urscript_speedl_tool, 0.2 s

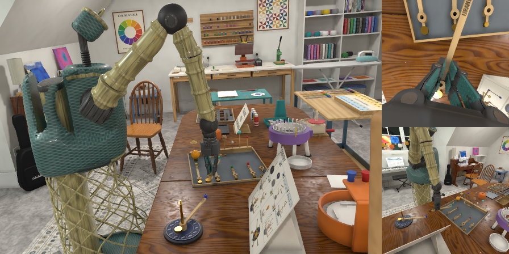R 50 675 1340, 1 100 0, 95 -1 -30, 11. Base. Camera 1560, -2 32 95, 100 8 0

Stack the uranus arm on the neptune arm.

speedl(in_tool([-0.237, -0.023, -0.060, 0.02, 0.00, 0.46]), a=5)
rq_move(255)
set_base([0.000, 0.000, 0.00])
